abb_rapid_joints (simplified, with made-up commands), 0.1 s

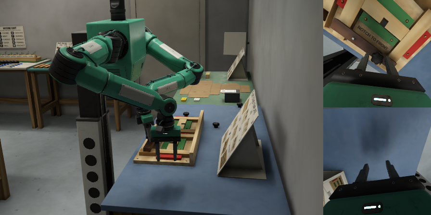R joints 71 92 -104 123 -109 63 -61, 355 -480 115, 0 -1 -100, -99 -13 0, 52. L joints 62 -19 -110 100 61 -95 151, 222 -188 84, 10 12 -99, 44 -89 -6, 49. Torso joints 798. Base. Camera 575 -1691 681, -18 94 -29, 98 18 -3
T_ROB_R: MoveAbsJ [70.8,91.7,-103.5,122.9,-109.5,62.6,-61.5], v10, fine, tool0;
T_ROB_R: g_MoveTo 51.9;
T_ROB_L: MoveAbsJ [62.1,-19.0,-109.9,100.5,61.2,-94.7,151.3], v10, fine, tool0;
T_ROB_L: g_MoveTo 48.5;
Set_torso [797.8];
Set_base [0.0,0.0,0.0];

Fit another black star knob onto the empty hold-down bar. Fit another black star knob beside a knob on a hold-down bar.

T_ROB_L: MoveAbsJ [62.3,-19.0,-109.6,100.6,61.4,-94.9,151.2], v20, fine, tool0;
Set_base [0.0,-0.1,0.0];
